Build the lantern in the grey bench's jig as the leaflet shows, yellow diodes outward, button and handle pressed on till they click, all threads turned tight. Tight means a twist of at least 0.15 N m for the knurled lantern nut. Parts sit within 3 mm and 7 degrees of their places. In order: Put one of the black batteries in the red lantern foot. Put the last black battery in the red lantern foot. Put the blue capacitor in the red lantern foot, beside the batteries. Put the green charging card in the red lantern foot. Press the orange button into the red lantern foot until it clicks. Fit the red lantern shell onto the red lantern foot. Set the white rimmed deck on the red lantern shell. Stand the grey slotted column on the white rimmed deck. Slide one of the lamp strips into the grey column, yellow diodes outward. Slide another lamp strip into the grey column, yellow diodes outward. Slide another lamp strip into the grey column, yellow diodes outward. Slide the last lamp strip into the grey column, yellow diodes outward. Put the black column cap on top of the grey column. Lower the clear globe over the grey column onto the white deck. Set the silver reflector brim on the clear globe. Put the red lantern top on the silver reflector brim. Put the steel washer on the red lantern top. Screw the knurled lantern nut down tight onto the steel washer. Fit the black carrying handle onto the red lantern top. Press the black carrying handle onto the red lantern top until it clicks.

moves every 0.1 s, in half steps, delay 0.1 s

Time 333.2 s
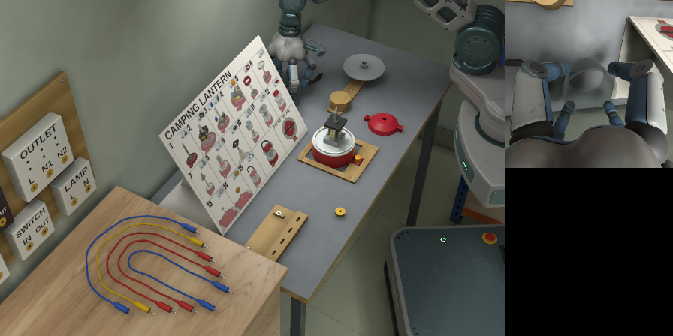C547 R514826639493599486404489475090t500446657i554500658m500555658r446500658e581731632

Rt500512498
R500498500
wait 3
R500482500
R506458497
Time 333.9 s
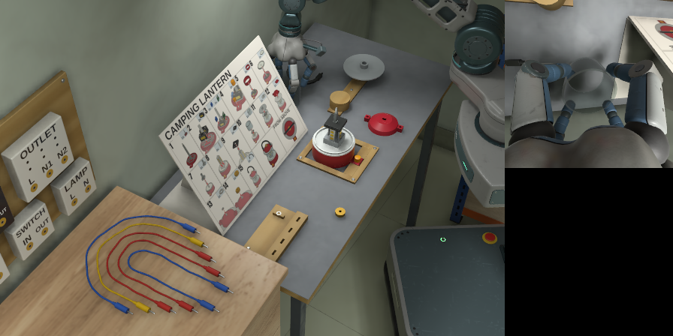C547 R514826639493599486404489475086t500448657i553500657m500553657r447500657e581731632

R522430490
R543412482
R563406470
R573410456
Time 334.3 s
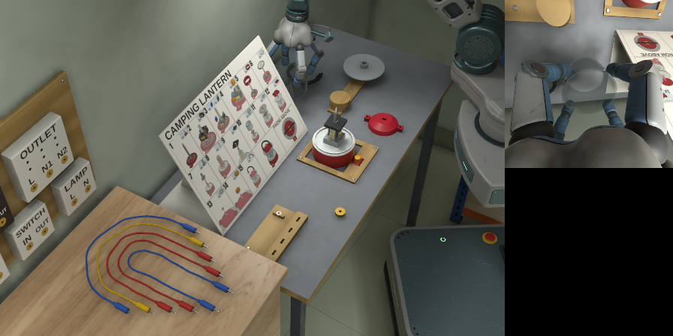C547 R520811636492599487404489475086t500448657i553500657m500553657r447500657e588723630

R573416435
R564424419e579458467
R553432402
R545438394
